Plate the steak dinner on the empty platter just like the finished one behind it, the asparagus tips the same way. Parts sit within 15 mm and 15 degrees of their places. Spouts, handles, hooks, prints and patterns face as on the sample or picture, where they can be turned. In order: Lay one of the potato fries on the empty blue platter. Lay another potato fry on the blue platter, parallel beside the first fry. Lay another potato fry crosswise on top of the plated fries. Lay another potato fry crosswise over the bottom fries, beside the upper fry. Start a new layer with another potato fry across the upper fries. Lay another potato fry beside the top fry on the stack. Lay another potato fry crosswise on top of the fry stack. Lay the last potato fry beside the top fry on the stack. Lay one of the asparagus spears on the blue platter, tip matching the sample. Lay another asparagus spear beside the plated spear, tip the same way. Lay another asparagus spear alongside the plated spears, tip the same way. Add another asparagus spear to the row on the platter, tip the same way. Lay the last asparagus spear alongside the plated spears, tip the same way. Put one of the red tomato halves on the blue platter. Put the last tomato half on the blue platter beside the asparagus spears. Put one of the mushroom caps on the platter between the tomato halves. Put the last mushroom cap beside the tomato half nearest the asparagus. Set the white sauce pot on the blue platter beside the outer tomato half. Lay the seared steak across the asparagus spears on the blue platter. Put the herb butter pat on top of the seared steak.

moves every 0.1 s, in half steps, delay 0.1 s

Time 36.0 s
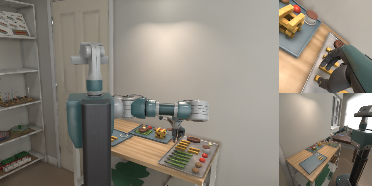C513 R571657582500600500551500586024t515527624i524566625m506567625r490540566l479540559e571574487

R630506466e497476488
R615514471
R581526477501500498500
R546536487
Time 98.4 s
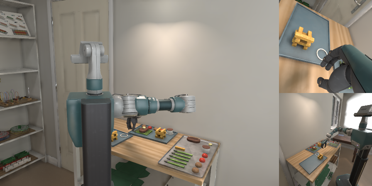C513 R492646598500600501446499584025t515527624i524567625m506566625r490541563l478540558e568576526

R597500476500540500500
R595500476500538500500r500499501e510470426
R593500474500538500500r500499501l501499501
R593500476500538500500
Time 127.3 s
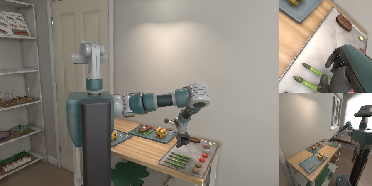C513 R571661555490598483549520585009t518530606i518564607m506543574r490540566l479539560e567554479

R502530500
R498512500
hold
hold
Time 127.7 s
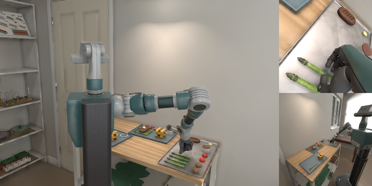C513 R574669554491598483548519585009t518530606i518564607m506543574r490540566l479539560e568557481

hold
hold
hold
R495500503
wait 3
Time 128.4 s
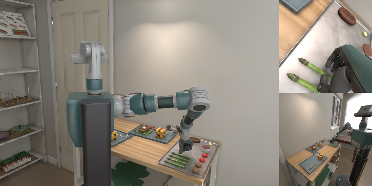C513 R573669554491598483548519585009t518530606i518564607m506543574r490540566l479539560e568558482

hold
R494502501
R492506502
R492510502
R496512499
R498512499
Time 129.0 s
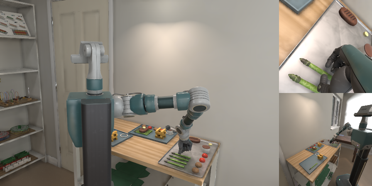C513 R573670554491598483548519585009t518530606i518564607m506543574r490540566l479539560e568559482

R498510500
R498510500
R498510500
R500512500
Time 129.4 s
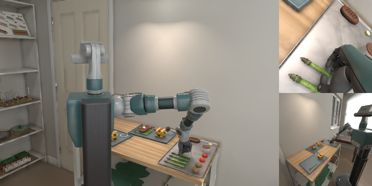C513 R573672554491598483548519585009t518530606i518564607m506543574r490540566l479539560e569560483

R500512500
R500510500
R498498499i500501501
hold
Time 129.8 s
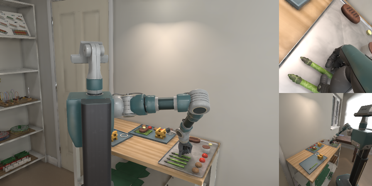C513 R573674554491598484548519586008t518530606i518563606m506543574r490540566l479539560e569562483

hold
hold
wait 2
R498502500t500503500i500498500
Rt500505500i500495500
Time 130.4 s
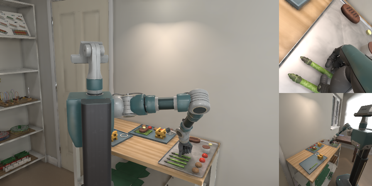C513 R573674554491598483548519585009t518530606i518564607m506543574r490540566l479539560e569561483

hold
Ri501496500
Rt500501500i501496500
Rt500498500i500499500
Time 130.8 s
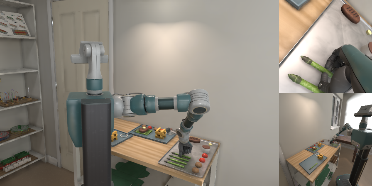C513 R573674554491598483548519585002t518534606i518559607m506543574r490540566l479539560e569562483

Rt500500499i500498499m500500498r500500498l500501498
Rt500502498m500500497r500500497l501500497
Rt500504498i500497499m500500497
Rm500500497r500500497l501501498
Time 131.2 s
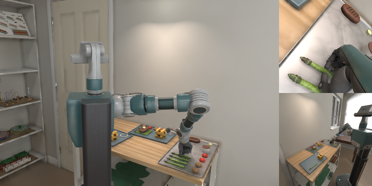C513 R573674554491598483548519585002t518534606i519558607m506543573r490540565l479539558e569562483

Ri500496499m500500497r500500497l500500498
Rm500500497l500500498
Rm500500497r500500497l500500498
Rt500504499m500500497l500501498
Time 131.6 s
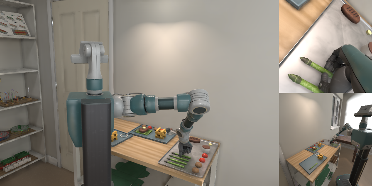C513 R573674554491598483548519585002t518534606i518557607m506543569r491540561l479539555e569562483

R498498499
R498484499m500501498r499501498l500501498
R494464501
R481436508
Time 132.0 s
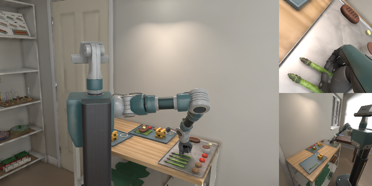C513 R573672554491598483548519585002t517534606i518557608m506544566r490541558l479541553e569561483

R463418517m500500499r500502499
R432418532499502502500
R404432545
R386452555497502503500e514524532
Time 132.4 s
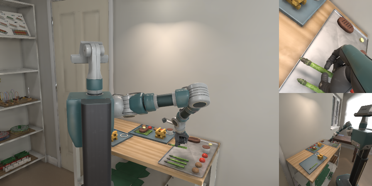C513 R564657559490598483549520585002t517534606i518557608m506544565r490542557l478541552e567553480

R380468559496502501500
R378482559496502501500
R376490559497504503500
R376496559497504503500
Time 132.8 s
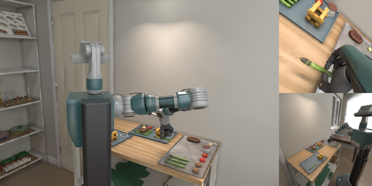C513 R541651570489598482551521584002t517534606i518557608m506544565r490543557l478541552e570560490

R376498559
R376500559496502501500
R376500559496504501500
R376500559497504503500
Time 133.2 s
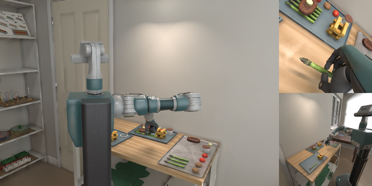C513 R516651583487597480552523582002t517534606i518557608m506544565r490543557l478541552e570571515

R378498559499504502500
R378498557499504502500e433546626
R378498557496504501500
R378498559498504500500
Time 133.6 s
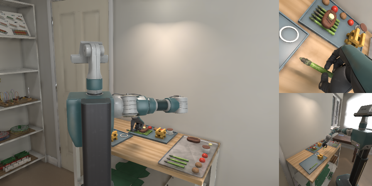C513 R492651595485597479555525580002t517534606i518557608m506544565r490543557l478541552e560583542

R376498557499504502500
R376498557499504502500
R378498557
R378498559499504502500e388514573
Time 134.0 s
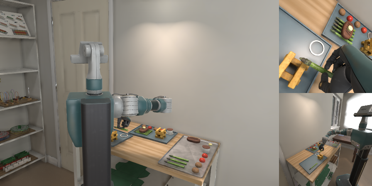C513 R467651607483596478557528577002t517534606i518557608m506544565r490543557l478541552e540589564

R378498559499504502500e383508564
R378500559499504502500e377506555
R378506557e375512543
R380516557500502502500e370512534
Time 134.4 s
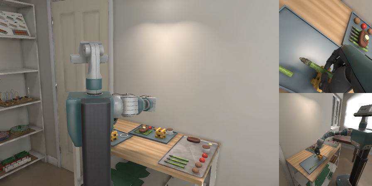C513 R442651619482595476559530575002t517534606i518557608m506544565r490543557l478541552e517592577

R386530555500502502500e372516522
R406554546500504502500e387524508
R432572534e407528499
R463570519e443530493
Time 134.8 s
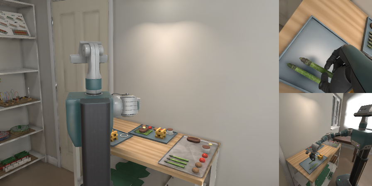C513 R423657628481595475559531574002t517534606i518557608m506544565r490543557l478541552e491595582

R487556507
R502532500
R503512497t502503498
hold
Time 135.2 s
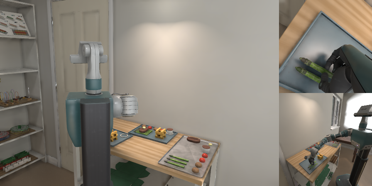C513 R418669631481595476560531574002t517534606i518557608m506544565r490543557l478541552e484600581

hold
R500500498
hold
hold
R501498496
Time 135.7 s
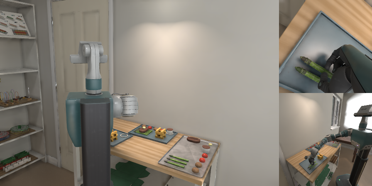C513 R418669631481595476560531574002t519534606i518557608m506544565r490543557l478541552e484600581

hold
hold
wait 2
R497504497
R497508497
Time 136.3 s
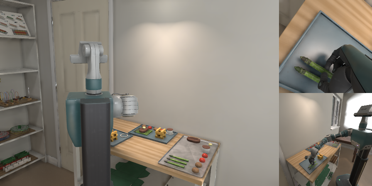C513 R419669631481595476560531574002t519534606i518557608m506544565r490543557l478541552e485600581

R497510497
R498510499
R498510499
R500512498t499503498i501497498
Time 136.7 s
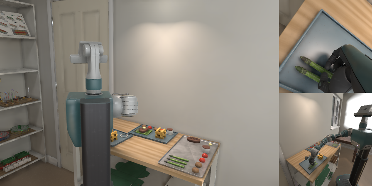C513 R418671631481595476560531574002t519534606i518557608m506544565r490543557l478541552e484601581

R501510498
R503510495
R501510496
R500498498
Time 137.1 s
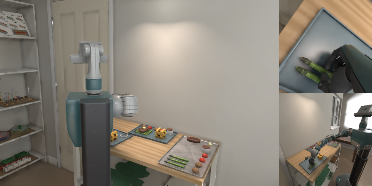C513 R418673631480595476560531574002t519534606i519557607m506544565r490543557l478541552e484602580

R500498498
hold
hold
hold
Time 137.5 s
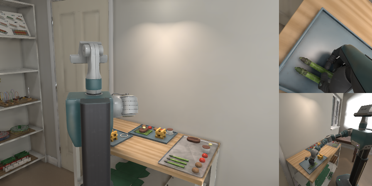C513 R419673631481595476560531574002t518534606i519557607m506544565r490543557l478541552e484602580

hold
R501498496t500502499
R501496496t500501500i500499500
R501494496t500499500i500501500
R500490498
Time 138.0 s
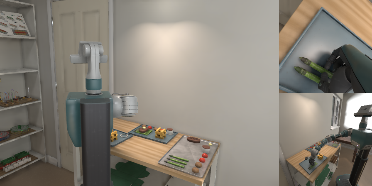C513 R419673631481595476560531574002t518534606i519557607m506544565r490543557l478541552e484602580

R498482499t500498500i500502500
R500472498t500497500i500503500
R505454495t500497500i499505500m500500501r500500501l500500501
R518436490m500499505r500500503l500499504
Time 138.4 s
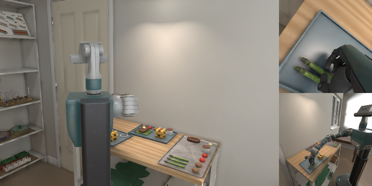C513 R419669631481595476560531574006t518531606i519560607m506544565r490543557l478541552e485601581

R546426479500498500500t499499500m500500506r500500504l500499503
R581430469500498498500m500500506r500498506e597466500
R609446458501498498500m500500505r500498505l501499503
R622464451501496498500
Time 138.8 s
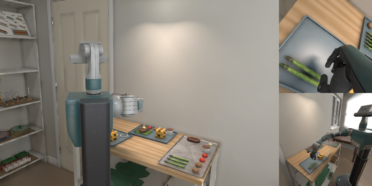C513 R430655627481595477559530575009t518530606i518563607m506544571r490541563l478540555e497595582

R627482446r500500502l501499503
R627490444500496498500m500500501l500500502
R626498440501496498500r500500501e622484441
R624500441501496498500l500500501e618478432
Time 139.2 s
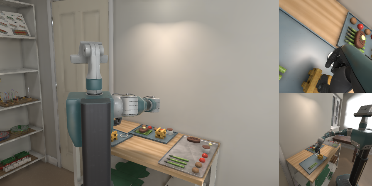C513 R453651618482596478558529576009t517530606i518563607m506543574r490541565l479539558e523593575

R623500439501496498500
R621500437501496498500
R620500433501496498500
R620500433501496498500
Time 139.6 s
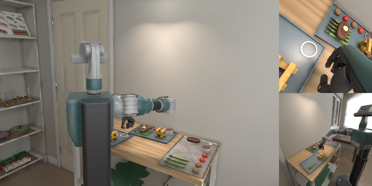C513 R481651605484596479556526579009t517530606i518563607m506543574r490540566l479539559e546588559

R620500431501496498500
R617500430503496497500
R616498426503496497500
R614500424503496497500
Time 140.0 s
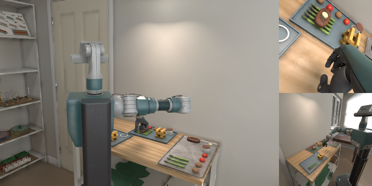C513 R505651591486597480554524581009t517530606i518563607m506543574r490540566l479539559e563580536

R613500422501496498500
R613500422502496500500e520436356
R613498420504496499500
R611500419
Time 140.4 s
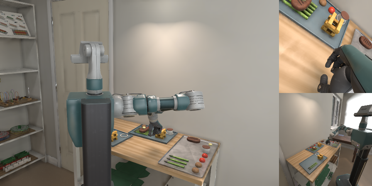C513 R529651576488597481552523583009t517530606i518563607m506543574r490540566l479539559e571567509

R610502415503498497500
R608508416503498497500
R606518416503496497500e470452413
R600532419e475466436
